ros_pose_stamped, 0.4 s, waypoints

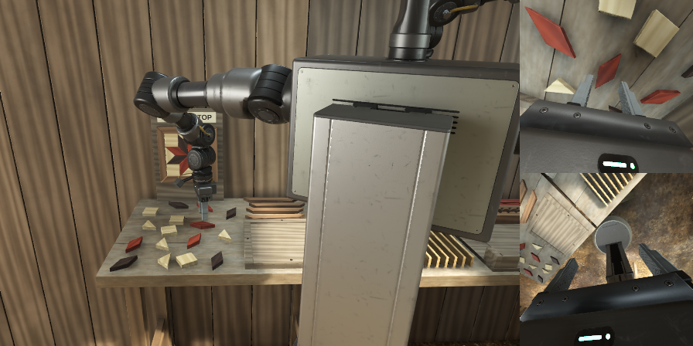R 316 12 453, 0 0 -100, 0 -100 0, 110. L 295 627 53, 0 0 -100, 70 72 0, 47. Base. Camera -673 -91 654, 83 43 -35, 46 -89 2
right_pose: {position: {x: 0.3165, y: 0.0122, z: 0.4528}, orientation: {x: 1.000, y: 0.000, z: 0.000, w: 0.000}}
right_gripper: {position: 0.1100}
left_pose: {position: {x: 0.2953, y: 0.6272, z: 0.0532}, orientation: {x: 0.377, y: 0.926, z: 0.002, w: 0.001}}
left_gripper: {position: 0.0468}
base: {forward: 0.0000, left: 0.0000, turn_left: 0.000}

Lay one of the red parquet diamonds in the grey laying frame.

right_pose: {position: {x: 0.3168, y: 0.0125, z: 0.4527}, orientation: {x: 1.000, y: 0.000, z: 0.000, w: 0.000}}
left_pose: {position: {x: 0.2949, y: 0.6265, z: 0.0183}, orientation: {x: 0.377, y: 0.926, z: -0.002, w: -0.002}}
